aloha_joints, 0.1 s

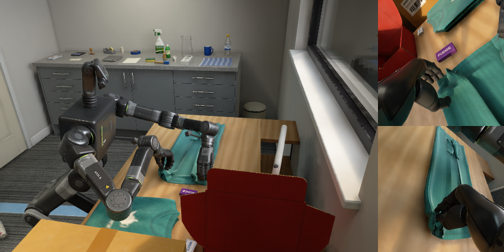R joints 65 37 -61 129 -118 76 -163, 376 -28 49, 0 0 -100, 44 90 0, 0, tips 12 40 123, 21 50 126, 3 49 126, -12 47 122, -28 49 109. L joints 80 4 -59 55 88 -79 -56, 574 -58 36, 0 0 -100, 14 99 0, 48, tips 15 -16 124, 21 -78 125, 4 -78 125, -12 -79 122, -28 -81 109. Torso joints 191. Base. Camera 661 -1213 879, -11 89 -45, 99 10 -4
[1.390, 0.077, -1.033, 0.956, 1.528, -1.387, -0.976, 0.50, 0.015, -0.016, 0.124, 0.021, -0.078, 0.125, 0.004, -0.078, 0.125, -0.012, -0.079, 0.122, -0.028, -0.081, 0.109, 1.131, 0.644, -1.064, 2.259, -2.067, 1.331, -2.836, 0.00, 0.012, 0.040, 0.123, 0.021, 0.050, 0.126, 0.003, 0.049, 0.126, -0.012, 0.047, 0.122, -0.028, 0.049, 0.109, 0.191, 0.000, 0.000, 0.000]

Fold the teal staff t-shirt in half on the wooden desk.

[1.384, 0.071, -1.035, 0.939, 1.527, -1.385, -0.986, 0.50, 0.015, -0.016, 0.124, 0.021, -0.078, 0.125, 0.004, -0.078, 0.125, -0.012, -0.079, 0.122, -0.028, -0.081, 0.109, 1.131, 0.644, -1.064, 2.259, -2.067, 1.331, -2.836, 0.00, 0.020, 0.075, 0.103, 0.018, 0.026, 0.113, 0.005, 0.037, 0.119, -0.012, 0.047, 0.122, -0.028, 0.050, 0.109, 0.191, 0.000, 0.000, 0.000]
